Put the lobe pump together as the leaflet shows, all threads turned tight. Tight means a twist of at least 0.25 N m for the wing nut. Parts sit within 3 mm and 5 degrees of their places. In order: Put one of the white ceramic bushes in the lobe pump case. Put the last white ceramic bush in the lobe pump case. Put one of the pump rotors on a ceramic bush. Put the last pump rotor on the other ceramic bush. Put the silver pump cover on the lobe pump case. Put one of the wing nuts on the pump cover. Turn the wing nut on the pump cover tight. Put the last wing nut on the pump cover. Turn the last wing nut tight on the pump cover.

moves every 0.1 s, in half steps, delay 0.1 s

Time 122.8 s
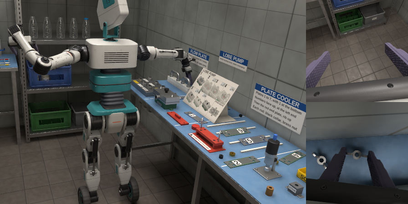C521 R602703908534594507523500403050e558623833 L297629760494566575598490517128e352623671

R486418497
R474414495499494503500
R457414494499486503500
R441424492499476503500e513458462
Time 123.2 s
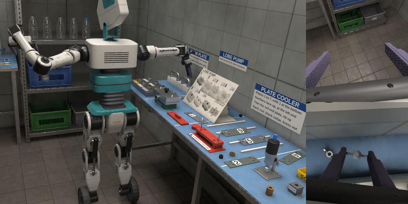C521 R597684907533594509526500403050e561612827 L297629760494566575598490517128e352623671

R429438490497470503500e510462461
R425450489497466503500
R423454490497464503500
R421452491497464503500
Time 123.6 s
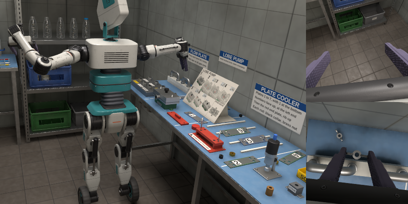C521 R581670905529595514548499412050e563604819 L297629760494566575598490517128e352623671

R421452491497464503500
R423454490498466501500
R423452492500466500500
R423452490500464500500
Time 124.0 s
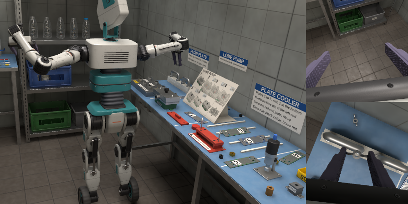C521 R564659903524595521569498428050e564600815 L297629760494566575598490517128e352623671

R423452490500464500500
R423452492500464500500e501506502
R423452492501466497500e500512511
R423452492501466497500
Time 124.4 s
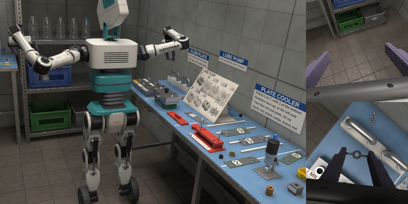C521 R547649900519594527586497450050e564600815 L297629760494566575598490517128e352623671

R423452490501466497500
R425454489503466497500e494504522
R425454491503466497500e489474511
R423452490502464495500e485454506
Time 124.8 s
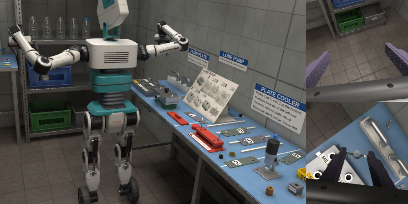C521 R530638898514593533596495473050e562599819 L297629760494566575598490517128e352623671

R421450491504464494500e483450505
R439460494505474496500e486464503
R471482499502488499500
hold
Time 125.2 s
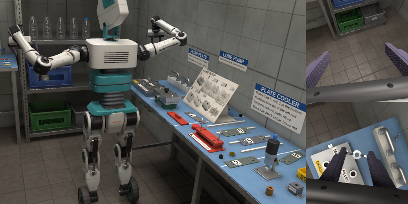C521 R517629896511592538599491494050e559592820 L297629760494566575598490517128e352623671

R501500502
hold
B498500500
B493500500
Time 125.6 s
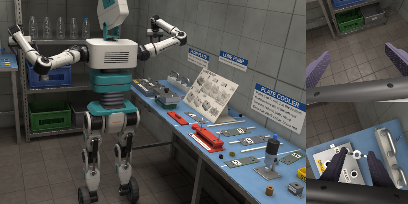C521 R516629896510592538600492495050e559591820 L297629760494566575598490517128e353623670

B486500500
B478500500
B471500500
B464500499
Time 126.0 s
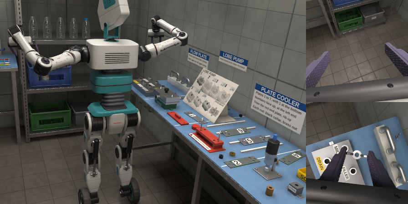C521 R519629890510592538600491495050e563591812 L300629753495566575598490516128e356623662

B458500499
B452500499
B447500500
B442500500
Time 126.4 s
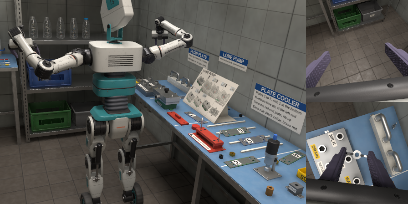C521 R528629872510592538599491495050e572591793 L308629736495566575598490516128e365623644

B438500499
B435500499
B433500499
B431500499
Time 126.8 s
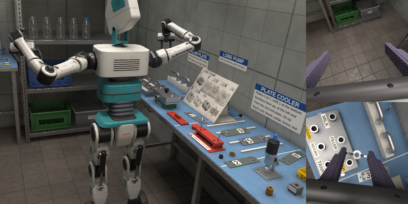C521 R540629846510592538599491495050e584591767 L320629711495566575598490516128e377623618

B430500499
B429500500
B430500500
B431500499
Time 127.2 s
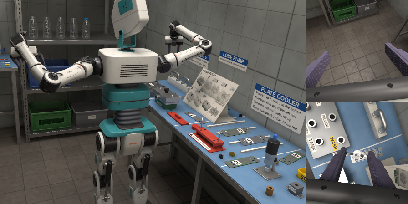C521 R553629818510592538599492495050e598591738 L334629683495566575598490516128e390623590

B433500499
B436500499
B440500499
B444500499
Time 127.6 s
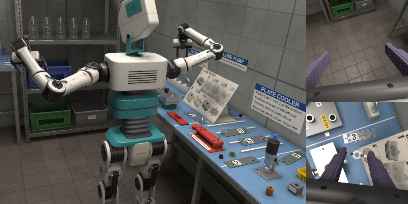C521 R566629791510592538599492494050e610591712 L346629657495566575598490516128e402623565

B449500500
B455500500
B461500500
B467500499
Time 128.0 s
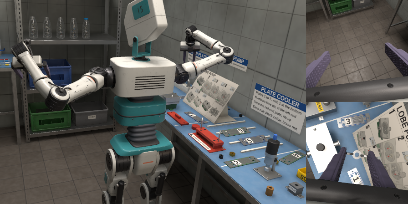C521 R575629771510592538599492494050e618591693 L355628637495566575598490516128e410623546

B474500499
B481500500
B488500500
hold
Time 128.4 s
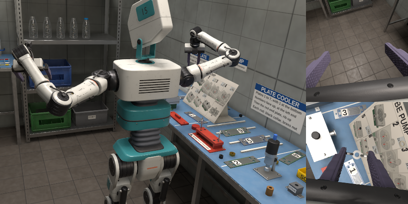C521 R580629762510592538599492494050e622591685 L359628627495566575598490515128e414623538

hold
hold
hold
hold
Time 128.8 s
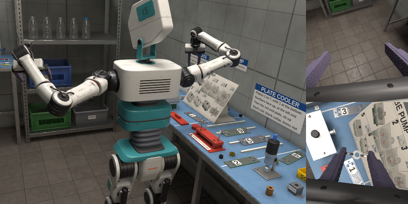C521 R580629762510592538599491494050e622591685 L359629628495566575598490515128e414623538

R474534500496486501500
R448568499494472502500
R439580499493468505500
R440578496493468505500
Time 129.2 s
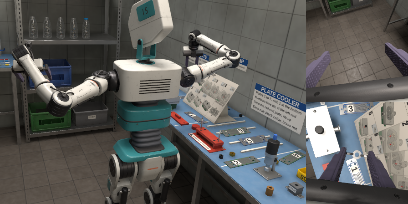C521 R573639761505593536599492507050e623597688 L360629627495566575598490515128e414623538

R440578496495466504500
R439578499498466505500
R441574498499468507500
R445570498499470507500
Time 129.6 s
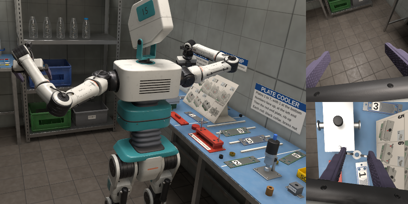C521 R561654760494594533595496529050e623603692 L360629627495566575598490515128e414623538

R452564498500476504500
R461558499500480504500
R474550500501486504500
R485546500501492502500
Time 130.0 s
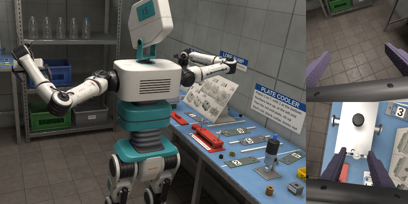C521 R550670760484594530587500549050e622608696 L359629627495566575598490515128e414623538

R494536500
R498526501
R500514500
hold
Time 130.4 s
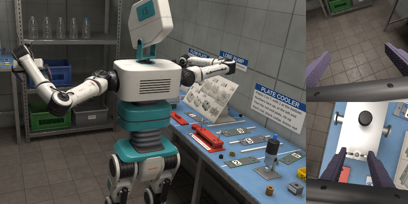C521 R549677760483594530586500550050e622608696 L360629627495566575598490515128e414623538

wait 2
R500500500
hold
R501504502
R501506502
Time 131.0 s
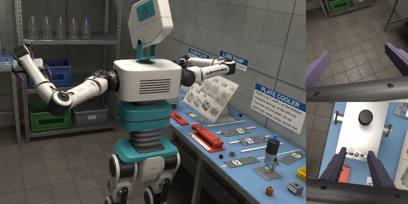C521 R549678760483594530586500550050e622609697 L360629627495566575598490515128e414623538

R501506502
R500506500
R500506500
R500508500
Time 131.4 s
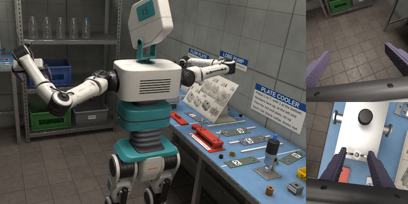C521 R549679760483594530586500550050e622609697 L360629627495566575598490515128e414623538

R500508500
R500506500
hold
hold
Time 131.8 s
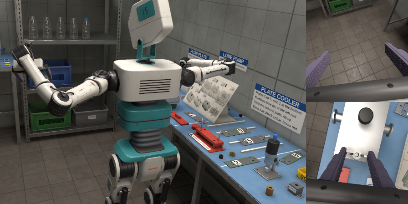C521 R549680760483594530586500550050e622609697 L360629627495566575598490515128e414623538

hold
R500504500
R500508500
R500506500
R500504500
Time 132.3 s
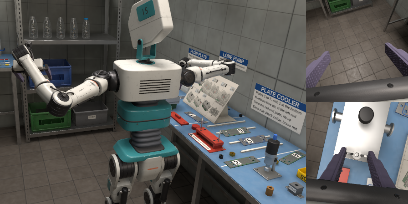C521 R549681760483594530586500550050e621609697 L360629627495566575598490515128e414623538

R500504500500510500500
R500504500500524500500
R501504502498544501500
R501504502498560501500
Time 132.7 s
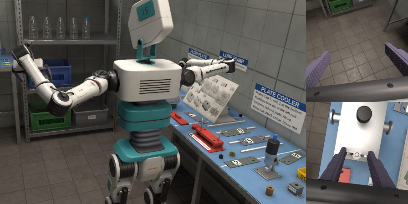C521 R549682760487594532592500539050e619603699 L360629627495566575598490515128e414623538

R503504501500574500500
R503504501500586500500
R502504499498592501500
R502504499500586500500
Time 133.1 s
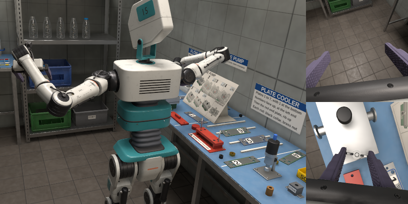C521 R550682760507594534598500482050e605587709 L360629627495566575598490515128e414623538

R500504500500554500500
hold
hold
hold
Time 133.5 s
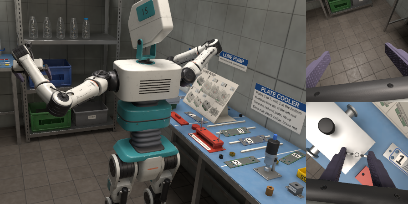C521 R550682760517594530587500451050e599584712 L360629627495566575598490515128e414623538

R500504500500500500510
hold
hold
hold
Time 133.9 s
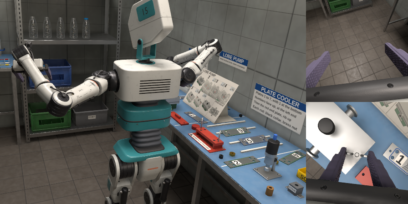C521 R550682760517594530587500451050e599584712 L360629627495566575598490515128e414623538

hold
hold
R500498500497500503500
R500490500481500512500
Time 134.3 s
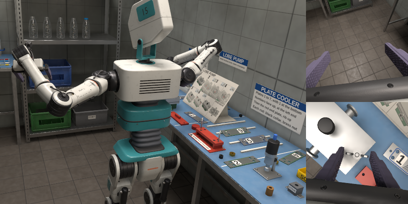C521 R550682760517594529587500451060e599584712 L360629627495566575598490515128e414623538

R499480498465500521500
R494478491460500523500
R489480483465500521460
R482488471479500513460
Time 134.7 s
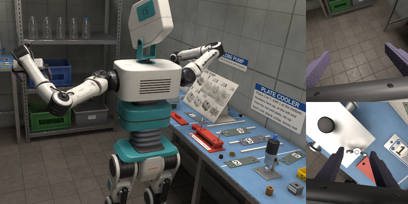C521 R549678758501600502587500450060e603588711 L360629627495566575598490515128e414623538

R478496466493500505460
R487500477
R497500493502500499460
hold
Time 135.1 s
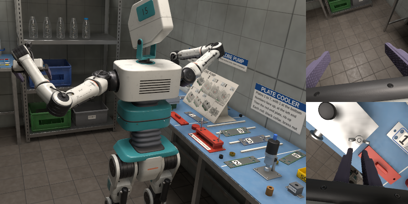C521 R546677753499600500587500450011e604588711 L360629627495566575598490515128e414623538

R500500500
hold
R500502500
R500514500
R497524503500496500500
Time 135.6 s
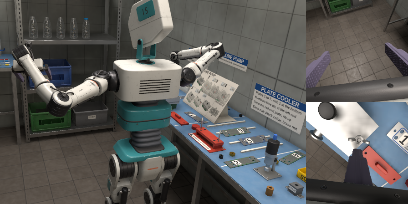C521 R546678753499600500587501450000e604588711 L360629627495566575598490515128e414623538

R487518520500484500500
R479504539500472500500
R487500548500468500500e474506526
R508500551500466500500
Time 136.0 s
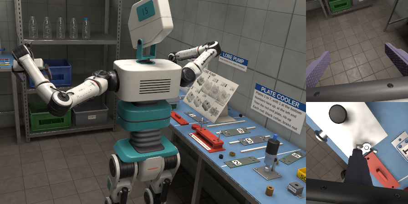C521 R543680760500600499594500467000e598588716 L359629627495566575598490515128e414623538

R531502544501466502500
R547502531503466501500
R553502504502466499500
R552500485502466499500
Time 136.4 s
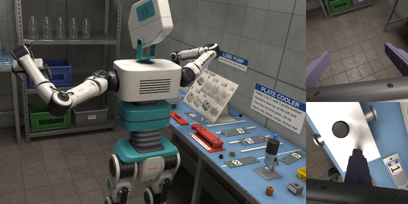C521 R551681766499600500600501492000e602592715 L359629627495566575598490515128e414623538

R539500463500466500500
R519500451500466500500
R496500448499466498500
R476502451499466498500
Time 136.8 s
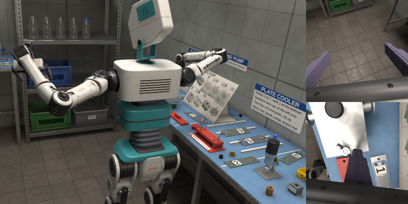C521 R556681757499600500598501518000e611597708 L360629627495566575598490515128e414623538

R459500467498466501500
R448500489498466501500
R446500511500466500500e458478534
R454500531500466500500
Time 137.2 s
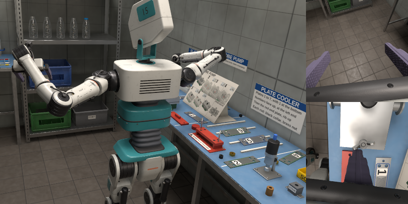C521 R546681754500600500590500543000e605593712 L360629627495566575598490515128e414623538

R476500546499466503500
R494500554501466502500
R518500549501466502500
R537500539503466501500
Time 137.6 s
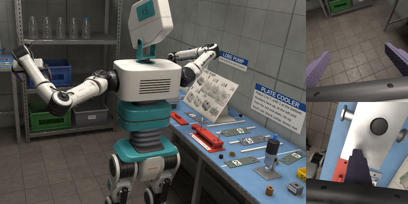C521 R544681764500600499576501565000e599592717 L359629627495566575598490515128e414623538

R551500520503466501500
R555502497500466500500
R547502472502466499500
R534500456501466497500
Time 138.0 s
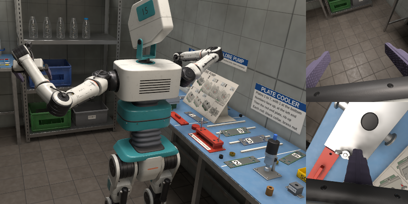C521 R554681764499600500557501582000e607596712 L359629627495566575598490515128e414623538

R510500449499466498500
R486500450500466500500e519518484
R468502457497466499500e502502499
R452500472497466499500e481482516
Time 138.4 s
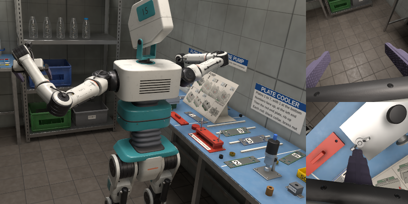C521 R553681754499600500533500594000e611600708 L360629627495566575598490515128e414623538

R447500498500466500500e463472530
R450500520498466501500e456474535
R462500539499466503500
R482500551500466500500
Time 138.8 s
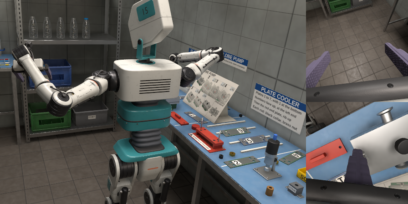C521 R543681757500600499508501600000e602594715 L359629627495566575598490515128e414623538

R508500553503468501500
R528500547503468501500
R544502530500466500500
R553502509500466500500
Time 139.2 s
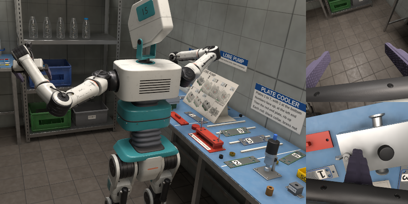C521 R547681766499600499482501598000e601595717 L359629627495566575598490515128e414623538

R553500487502466499500
R542500466502466499500
R521500451500466500500
R502502445499466498500
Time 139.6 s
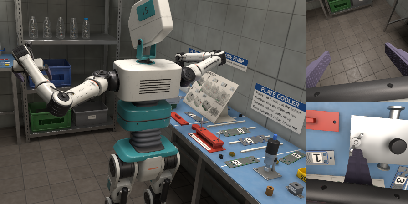C521 R556681760499600501457499591000e611601709 L360629627495566575598490515128e414623538

R479502453499466498500
R462500464497466499500e492494507
R448500484497466499500e470482527
R447500506498466501500
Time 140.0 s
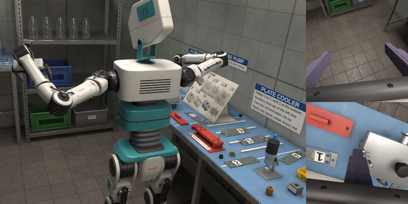C521 R549682753500600500435500576000e609600710 L360628627495566575598490515128e414623538

R455500529498466501500
R469500545501466502500
R492500555501466502500
R516500552501466502500
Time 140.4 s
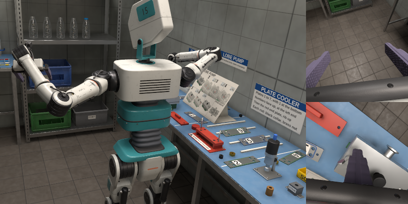C521 R543682761500600499418501557000e601596717 L359629627495566575598490515128e414623538

R535500540503466501500
R550500523503466501500
R553500498500466500500
R549502476502466499500
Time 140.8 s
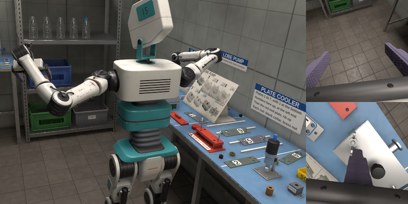C521 R552682766499600499406499534000e605599715 L359629627495566575598490515128e414623538

R533502459502466499500
R513502447499466498500
R490500448499466498500
R475498454499468498500
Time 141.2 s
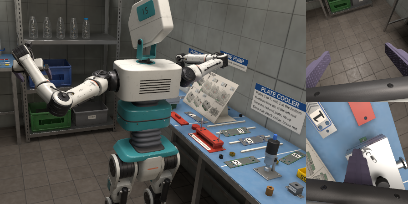C521 R555682756499600500400499508000e613603708 L360629627495566575598490515128e414623538

R481484475500480500500e500502500
R493474499498494501540e498496501
R489482526498500501540e481482516
R477494544500500500540e461472533
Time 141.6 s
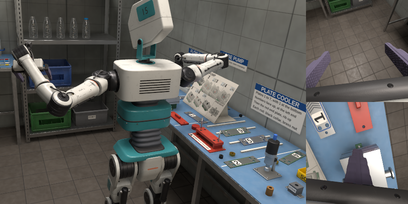C521 R552678755499600500400499499000e611601709 L360629627495566575598490515128e414623538

R479500532500500500540e469480525
R492500512500500500530e489494509
hold
hold
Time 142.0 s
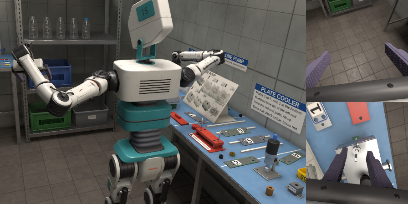C521 R549678760500600500400500499045e607599713 L360629627495566575598490515128e414623538

hold
hold
hold
R500512500500498500500
R500524500500496500500
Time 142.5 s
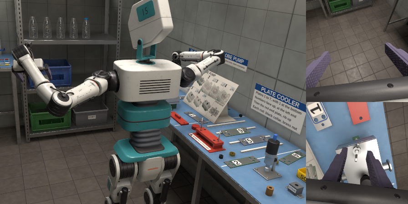C521 R549679760499600500400499499045e607599713 L360629627495566575598490515128e414623538

R502528499499496498500
R501526497499496498460
R499516498500498500460
R500506500500498500460
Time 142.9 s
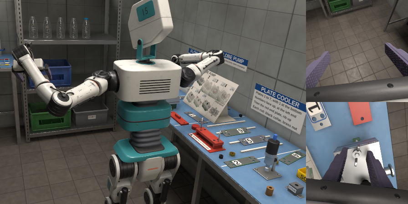C521 R549684759500600500400500496041e606600714 L360629627495566575598490515128e414623538

R501500502500500500470
hold
hold
R500500500500506500500
R501500502500540500500
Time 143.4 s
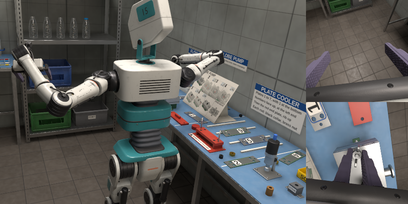C521 R549684759500600500400500496020e606600714 L360629627495566575598490515128e414623538

R501500502500574500500
R501500502500590500500e502500499
R501500502500594500500
R501500502500594500500
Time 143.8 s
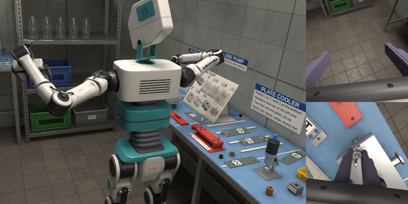C521 R549684759500600499413500549020e606599714 L360629627495566575598490515128e414623538

R501500502500594500500
R501500502500594500500
R503498501500592500500e498500501
R500498500500580500500
